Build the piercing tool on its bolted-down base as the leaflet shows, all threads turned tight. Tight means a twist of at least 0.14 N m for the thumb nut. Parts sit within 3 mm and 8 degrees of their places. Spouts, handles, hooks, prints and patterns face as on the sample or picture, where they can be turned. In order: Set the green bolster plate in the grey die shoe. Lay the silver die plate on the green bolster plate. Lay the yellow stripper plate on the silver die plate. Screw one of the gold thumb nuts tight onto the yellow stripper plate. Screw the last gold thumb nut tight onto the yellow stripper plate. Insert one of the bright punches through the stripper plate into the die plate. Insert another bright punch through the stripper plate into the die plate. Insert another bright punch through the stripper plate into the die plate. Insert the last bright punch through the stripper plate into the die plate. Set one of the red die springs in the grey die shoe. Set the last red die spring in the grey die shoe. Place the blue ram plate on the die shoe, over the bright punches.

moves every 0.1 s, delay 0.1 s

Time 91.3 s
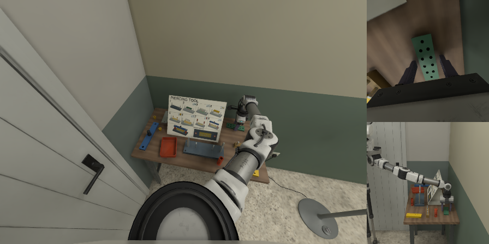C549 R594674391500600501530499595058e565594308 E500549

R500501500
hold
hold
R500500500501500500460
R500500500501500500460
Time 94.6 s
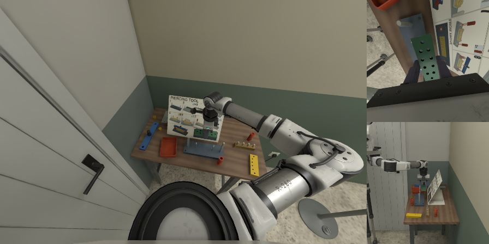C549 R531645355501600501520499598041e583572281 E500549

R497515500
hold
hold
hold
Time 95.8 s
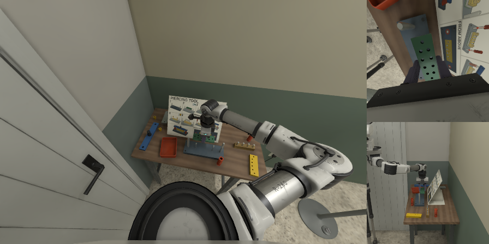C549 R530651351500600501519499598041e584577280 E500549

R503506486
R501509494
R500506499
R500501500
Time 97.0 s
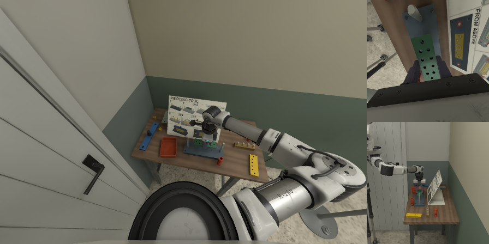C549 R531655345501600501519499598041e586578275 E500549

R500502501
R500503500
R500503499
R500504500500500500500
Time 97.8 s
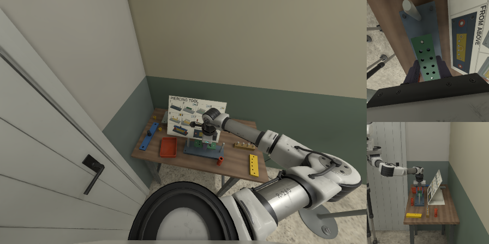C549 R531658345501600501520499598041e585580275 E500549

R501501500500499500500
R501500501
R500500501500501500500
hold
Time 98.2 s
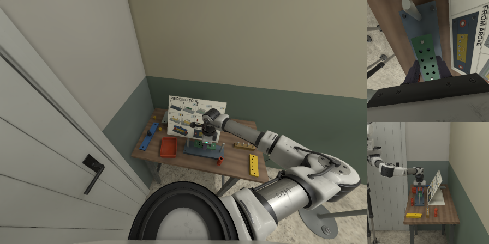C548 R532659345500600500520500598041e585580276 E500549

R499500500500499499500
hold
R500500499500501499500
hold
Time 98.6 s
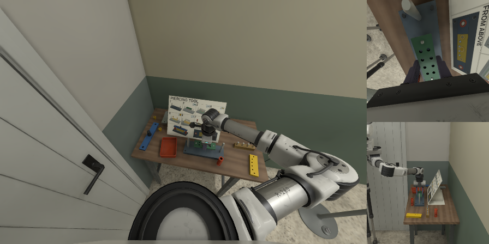C549 R531659345502600500520500598041e585580276 E500549

R500500500501500501500
R500501500
R500503500
R500504500
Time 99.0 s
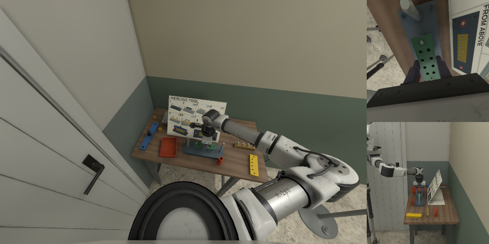C549 R531660345501600501520499598041e585581275 E500549

R500504500
R500504500
R500504500
R500504500
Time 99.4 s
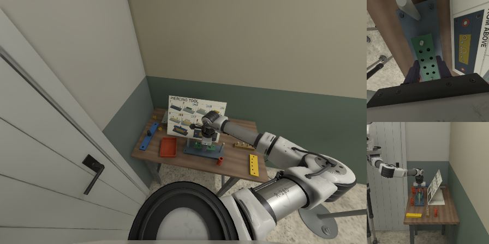C549 R531662345501600501520499598041e585582276 E500549

R500505500
R500505500
R500505500
R500504500
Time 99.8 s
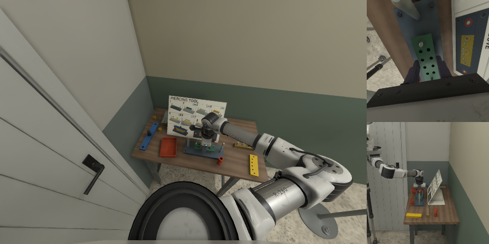C549 R531665345501600501520499598041e585583276 E500549

R500504500
R500504500
R500504500
R500504500
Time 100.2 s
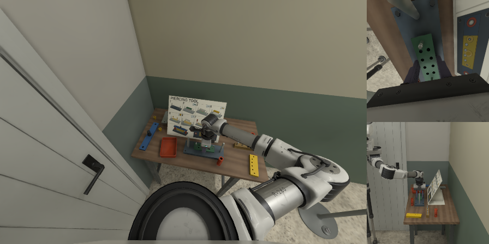C549 R531668345501600501520499598041e585584276 E500549

R500505500
R500505500
R500504500
R500504501
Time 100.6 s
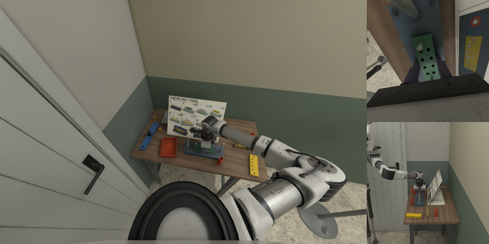C549 R531670345501600501520499598041e585586277 E500549

R500505501
R500506500
R500499500
hold
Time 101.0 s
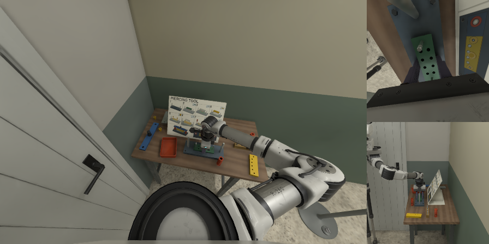C548 R531670346501600501520499598041e585586277 E500549

hold
hold
hold
hold
R500501501500500500510
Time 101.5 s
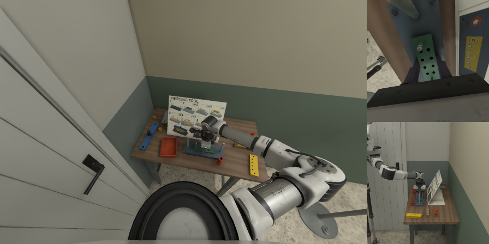C549 R531670345501600501520499598041e585585277 E500549

hold
hold
hold
hold
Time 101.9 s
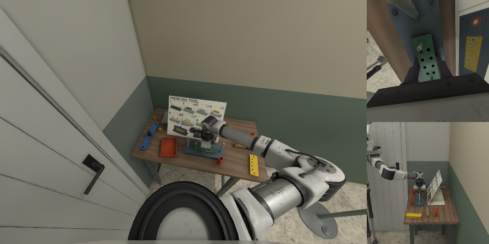C548 R531670346501600501520499598050e585586277 E500549

hold
R500499499
R500491499
R500479500
R499462501499499500500
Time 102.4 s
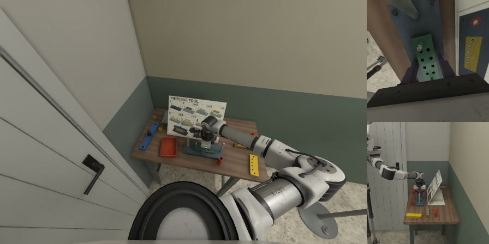C549 R531669345501600501520499598051e585585277 E500549

R496448501499497500500
R487445502500493500500
R477453503500488500500
R463467505500481500500e489487526
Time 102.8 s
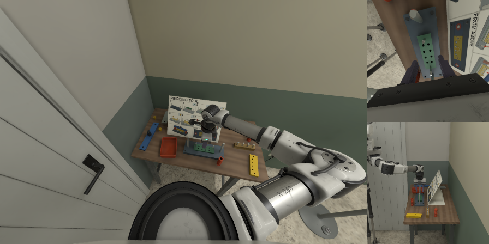C548 R528648346501600501514499599051e584572279 E500549

R452480507500475500500
R441492508500469500500
R433501510499465500500
R428505510499462500500
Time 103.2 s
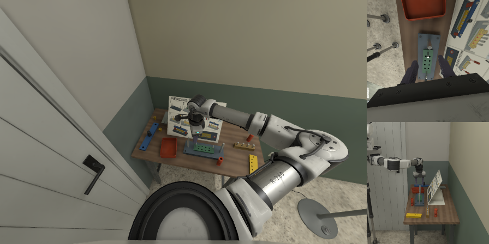C548 R508642349501600501477499597051e576571296 E500549

R427507510500462501500
R427507511500462501500
R428507512500462501500e447510549
R434508516500465500500e446510543
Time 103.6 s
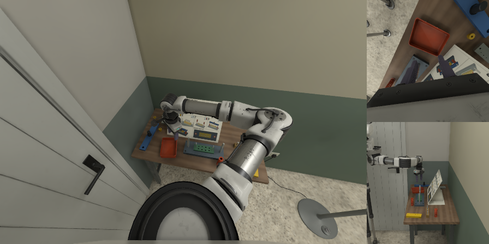C548 R482644353500600500436500577051e562573313 E500549

R442509520500468500500e449511535
R453510526500473500500
R461512532500477501500
R473514541500482501500
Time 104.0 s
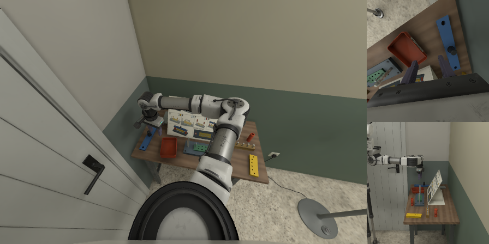C548 R456648362501600500407501537051e537578330 E500549

R482516548500486500500
R494518556501491500500
R503519563501495500500
R511520567
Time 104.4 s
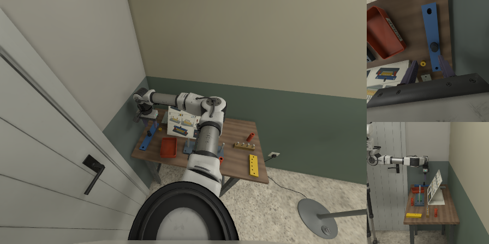C549 R449654379501600499402501520051e526581334 E500549

R514520566501500499500
R515518556
R515515543501501498500
R517514531501501497500
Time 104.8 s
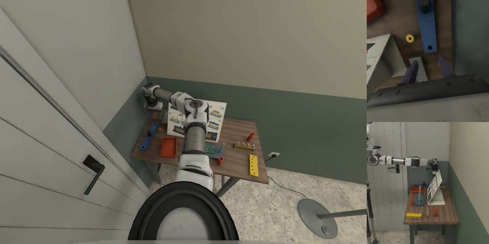C549 R453661403502600499402502518051e511587337 E500549

R519514524501500495500
R520513518500500494500
R518511511500501494500
R512507505
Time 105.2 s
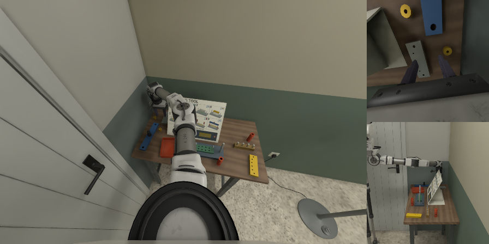C549 R461667414509600499402509518051e498591337 E500549

R506503502
hold
hold
hold
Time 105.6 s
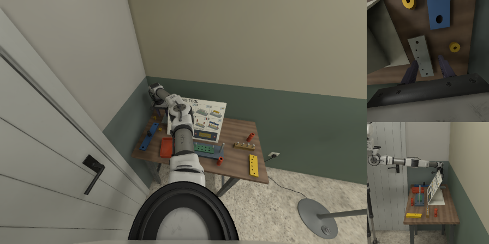C549 R463669415511599499402511519051e498591337 E500549

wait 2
R505501500500500498500
R509503500499500497500
R511505500499500497500
R508507500500500497500
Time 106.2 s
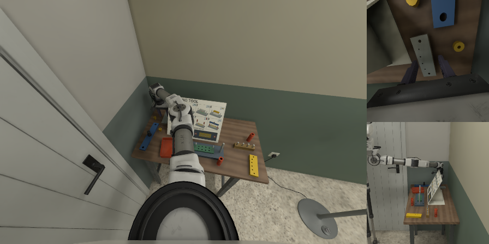C549 R466670415513599498403514519051e498592337 E500549

R506509500500500498500
R502510500
R501509500
R499507500
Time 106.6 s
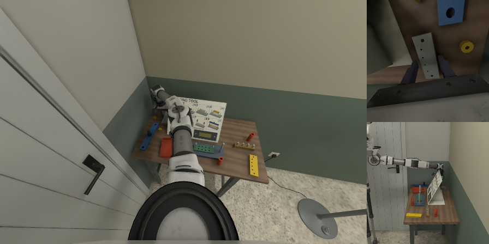C549 R467673415515599498403515519051e496593337 E500549

R495504501501500502500
R490503502501500505500
R485502503501500508500
R481502503502500509500
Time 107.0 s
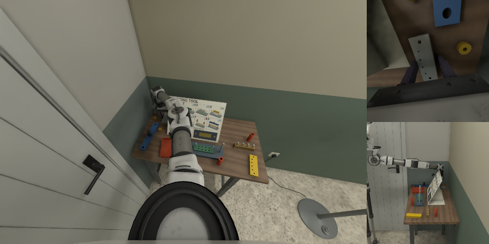C548 R466675415511599499402511519052e496594336 E500549

R481502503502500508500
R486502502501500506500
hold
R496501500
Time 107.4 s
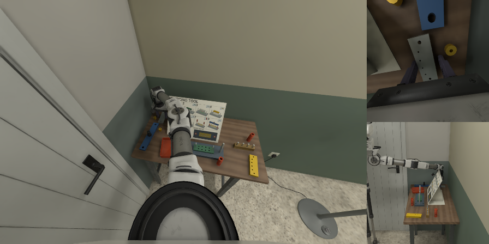C548 R459675416502600501402502519052e496595336 E500549

hold
hold
hold
R500500500500500501460
R500500500500500501460
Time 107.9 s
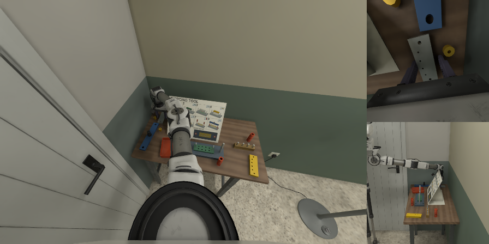C549 R459675416501600501402501519052e495595336 E500549

R500500501500500500460
R499500501500500500460
R500500500500500500490
R500500500500500500490
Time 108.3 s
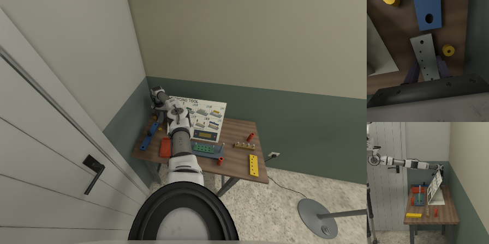C549 R459675416501600501402500519042e495595336 E500549

R500496500500500500490
R499490500
R498475499
R495457496
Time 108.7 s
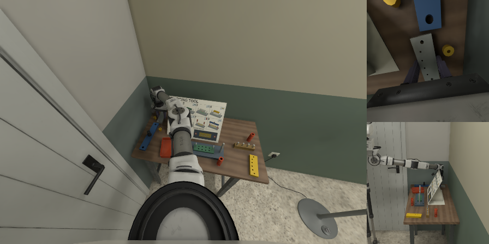C549 R459674416501600500402501519042e496595336 E500549

R492447485
R489452469
R487463452
R486473439
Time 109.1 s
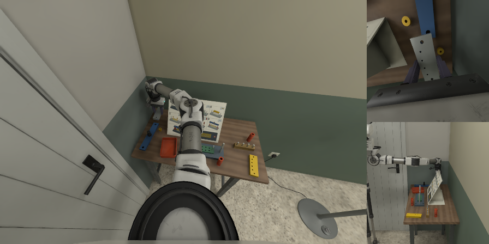C549 R455656408501600501402500519042e508585337 E500549

R486478433
R487480432500501500500e532488493
R492481436499503500500
R499482441499506500500
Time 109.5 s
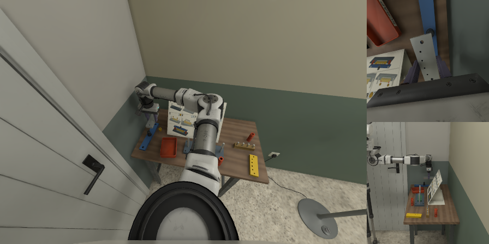C549 R450648382501600502402501520042e524578335 E500549

R510482449499511500500
R519483454500515500500
R530485462500520500500
R541486468500524501500
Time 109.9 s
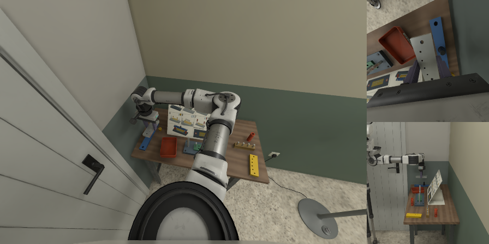C549 R456641361501600501408501539042e540572328 E500549

R551487475499529501500
R560488482499532501500e554495462
R566489487500535500500
R570491490500537500500
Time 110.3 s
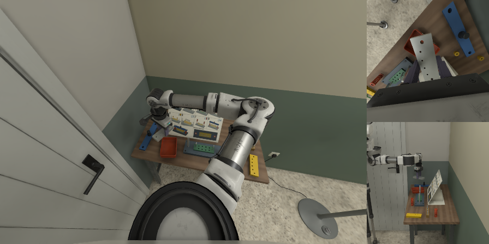C549 R476638353501600501428500569042e555570319 E500549

R571490491500538500500
R571490491500538500500
R571491491500537500500
R569492491500535500500
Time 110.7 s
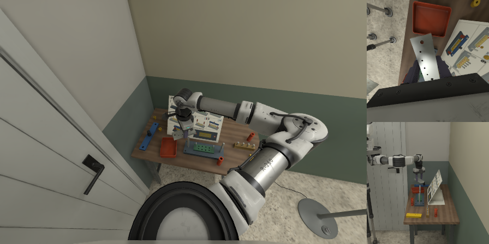C549 R504636349501600501472500596042e574567298 E500549

R562500493500532500500
R550511494501526500500
R535526496500519500500e510517477
R520537497500511500500
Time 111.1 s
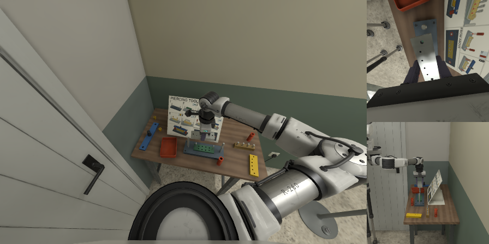C549 R528638346500600501513499599042e584566278 E500549

R509538499500505500500
R502529499
R500515500
R499505500
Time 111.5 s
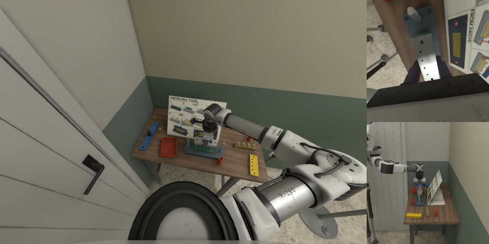C549 R531653345501600501520499598042e586575275 E500549

hold
hold
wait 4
R500498499
R500499498499500500500
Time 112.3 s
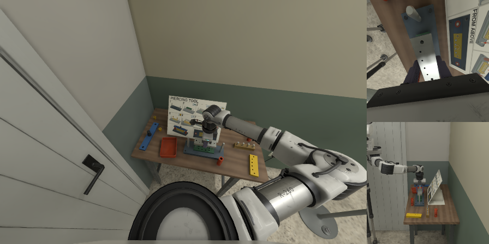C549 R531654346501600501520499598042e585576275 E500549

R500500498
R500501499
R500502499
R500502499
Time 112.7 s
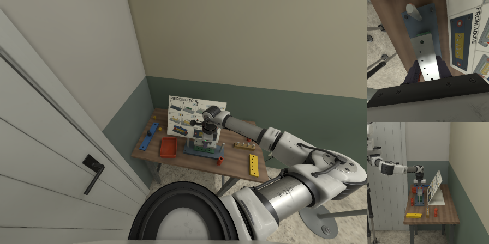C549 R531655345501600500520500598042e585576276 E500549

R500502500
R500502500
R500502500
R500502500
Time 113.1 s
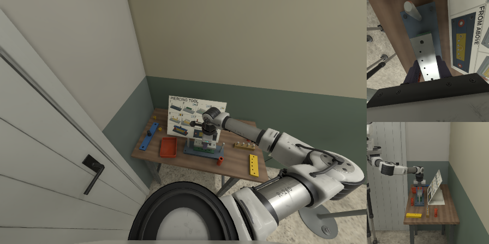C549 R531657345500600500520500598042e585577276 E500549

R501501500
R501500500500499499500
hold
R500498500500501500500
